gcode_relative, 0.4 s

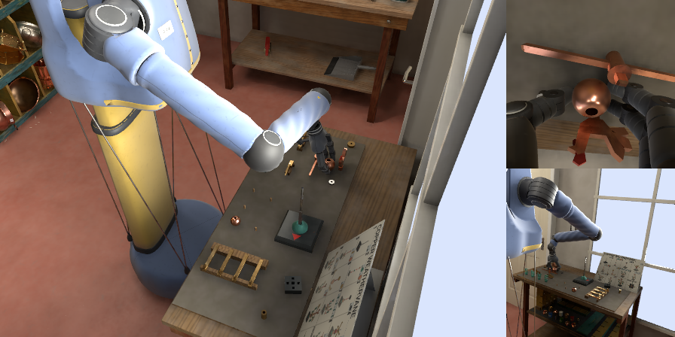R 706 89 39, 34 5 -94, -9 100 2, 44, tips 0 -34 176, 15 32 178, -15 33 178. Base. Camera 887 -1278 1413, -24 65 -72, 95 32 -3

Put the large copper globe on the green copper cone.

G91 G1 X0.3 Y-0.3 Z10.4 A0.0 B0.0 C0.0 S28.0
M100 (thumb) 0.0 2.2 -0.3
M100 (index) 0.0 -2.2 -0.5
M100 (middle) 0.0 -1.9 -0.1
